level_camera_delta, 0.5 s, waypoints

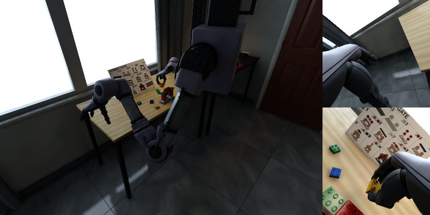R -9 642 1346, 0 100 0, -88 0 47, 25, tips 14 26 124, 22 66 126, 5 66 125, -12 42 56, -28 40 51. L -311 501 664, 0 100 0, 90 0 -43, 96, tips 15 12 123, 26 -105 124, 5 -106 125, -16 -106 122, -40 -102 103. Base. Camera 789, -1 55 83, 100 1 0

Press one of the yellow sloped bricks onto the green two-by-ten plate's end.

R589501512499526500485t507544478i498476491m500477489r500501499l500500500 L500500500500500500500 B500500500
